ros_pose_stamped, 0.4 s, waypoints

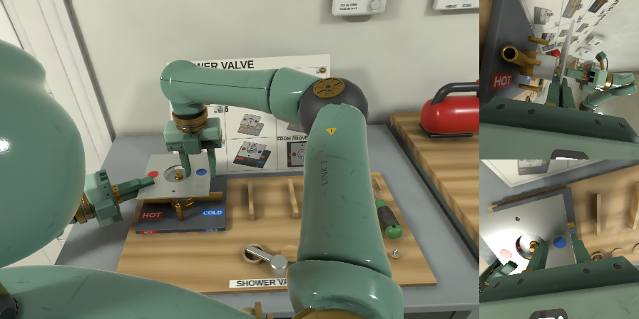R 558 -76 120, -2 -2 -100, 0 -100 2, 44. L 529 35 113, 42 -91 0, 1 0 100, 4. Base. Camera -15 -179 599, 78 2 -62, -1 -100 -5
right_pose: {position: {x: 0.5582, y: -0.0763, z: 0.1200}, orientation: {x: 1.000, y: 0.001, z: -0.008, w: 0.012}}
right_gripper: {position: 0.0438}
left_pose: {position: {x: 0.5287, y: 0.0352, z: 0.1133}, orientation: {x: 0.690, y: 0.157, z: 0.151, w: 0.691}}
left_gripper: {position: 0.0036}
base: {forward: 0.0000, left: 0.0000, turn_left: 0.000}

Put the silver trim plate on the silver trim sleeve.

right_pose: {position: {x: 0.5582, y: -0.0764, z: 0.1209}, orientation: {x: 1.000, y: 0.000, z: -0.008, w: 0.012}}
right_gripper: {position: 0.0598}
left_pose: {position: {x: 0.5287, y: 0.0361, z: 0.1137}, orientation: {x: 0.691, y: 0.156, z: 0.152, w: 0.689}}
left_gripper: {position: 0.0000}
base: {forward: 0.0000, left: 0.0001, turn_left: 0.000}
